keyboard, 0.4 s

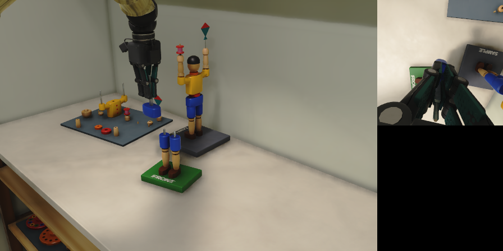R -132 371 1135, 0 100 1, 74 0 67, 7. Base. Camera 598, -1 39 92, 100 3 0

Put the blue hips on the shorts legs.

> d40 r24 s84 q13 x7
